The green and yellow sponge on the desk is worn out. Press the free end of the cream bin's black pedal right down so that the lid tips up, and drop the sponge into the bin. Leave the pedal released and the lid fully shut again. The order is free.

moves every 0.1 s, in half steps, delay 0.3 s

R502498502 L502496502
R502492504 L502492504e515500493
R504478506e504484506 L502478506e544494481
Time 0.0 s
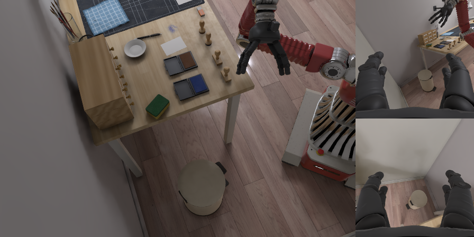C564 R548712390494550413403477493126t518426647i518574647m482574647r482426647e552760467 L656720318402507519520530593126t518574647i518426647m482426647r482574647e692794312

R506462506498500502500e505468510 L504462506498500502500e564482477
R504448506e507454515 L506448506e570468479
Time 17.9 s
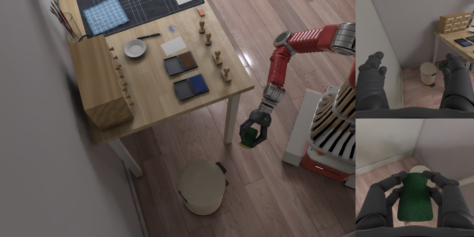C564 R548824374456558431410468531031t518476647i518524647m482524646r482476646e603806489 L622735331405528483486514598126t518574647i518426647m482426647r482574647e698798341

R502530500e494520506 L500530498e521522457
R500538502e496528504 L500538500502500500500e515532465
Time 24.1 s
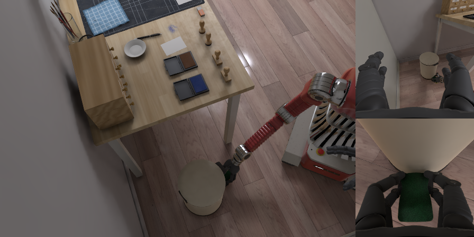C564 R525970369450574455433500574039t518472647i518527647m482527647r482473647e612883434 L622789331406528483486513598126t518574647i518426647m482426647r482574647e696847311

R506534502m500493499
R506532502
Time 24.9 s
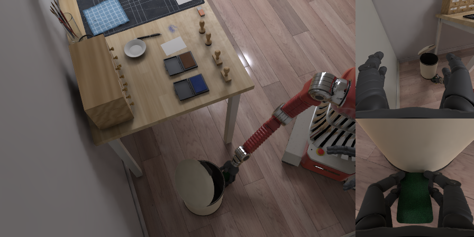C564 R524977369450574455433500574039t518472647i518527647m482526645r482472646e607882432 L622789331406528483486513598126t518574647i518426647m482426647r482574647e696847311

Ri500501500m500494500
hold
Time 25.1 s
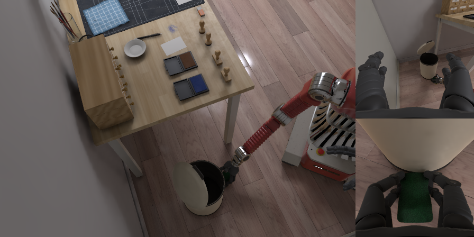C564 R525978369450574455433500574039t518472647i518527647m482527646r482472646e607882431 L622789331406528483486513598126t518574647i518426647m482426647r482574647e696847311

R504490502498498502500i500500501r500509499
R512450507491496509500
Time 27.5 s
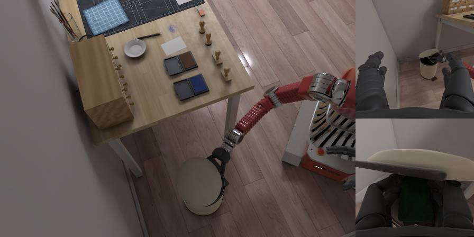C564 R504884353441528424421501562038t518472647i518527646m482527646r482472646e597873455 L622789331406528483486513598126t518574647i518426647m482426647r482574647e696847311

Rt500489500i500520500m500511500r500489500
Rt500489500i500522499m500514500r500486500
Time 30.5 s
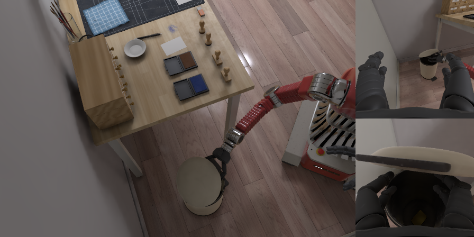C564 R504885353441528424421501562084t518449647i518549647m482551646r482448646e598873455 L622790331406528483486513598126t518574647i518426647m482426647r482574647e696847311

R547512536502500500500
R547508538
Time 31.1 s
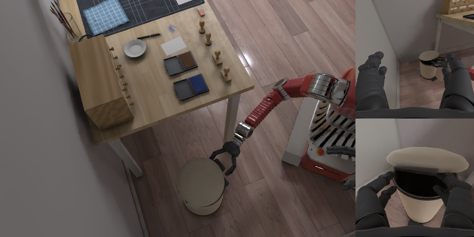C564 R517890363441529425421500562085t518449647i518550647m482551646r482448646e612872466 L622789331406528483486513598126t518574647i518426647m482426647r482574647e696847311

R549492536506500496500
R544490533506500496500
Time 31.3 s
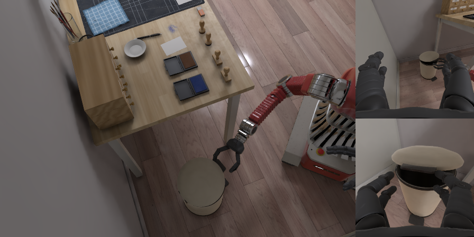C564 R524891368441531425421500562086t518449647i518551647m482551646r482448646e617870470 L622789331406528483486513598126t518574647i518426647m482426647r482574647e696847311

R536490527504500496500
R525492518504500496500
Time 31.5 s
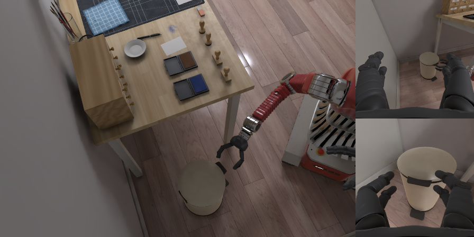C564 R528891371442532425421501562086t518449647i518551647m482551646r482448646e622869473 L622789331406528483486513598126t518574647i518426647m482426647r482574647e696847311

hold
hold
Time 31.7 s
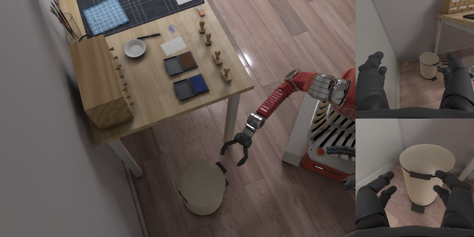C564 R534890376442536427421500562086t518449647i518551647m482551646r482448646e627867476 L622789331406528483486513598126t518574647i518426647m482426647r482574647e696847311

R500498500
hold
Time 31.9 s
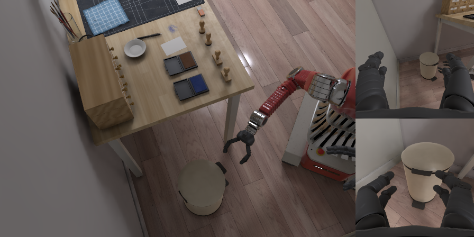C564 R537889378443538427422500562086t518449647i518551647m482551646r482448646e630865478 L622789331406528483486513598126t518574647i518426647m482426647r482574647e696847311

hold
hold
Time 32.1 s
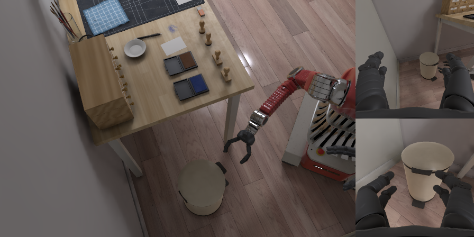C564 R537889378443538427421500562086t518449647i518551647m482551646r482448646e630865478 L622790331406528483486513598126t518574647i518426647m482426647r482574647e696847311

hold
hold
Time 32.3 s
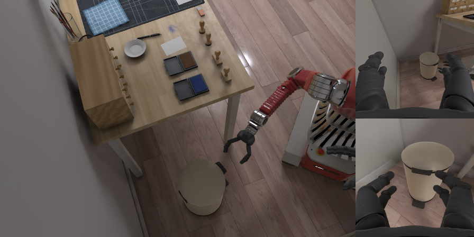C564 R537889378443538427421500562086t518449647i518551647m482551646r482448646e630865478 L622790331406528483486513598126t518574647i518426647m482426647r482574647e696847311

hold
hold
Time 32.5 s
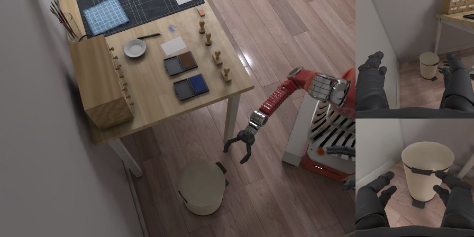C564 R538889378443538427421500562086t518449647i518551647m482551646r482448646e630865478 L622789331406528483486513598126t518574647i518426647m482426647r482574647e696847311

hold
hold
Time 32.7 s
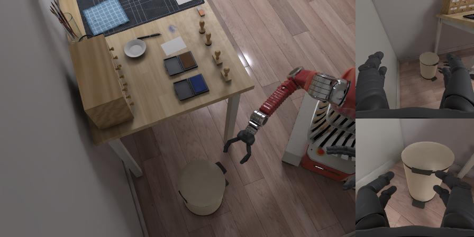C564 R538889378443538427421500562086t518449647i518551647m482551646r482448646e630865478 L622789331406528483486513598126t518574647i518426647m482426647r482574647e696847311

done
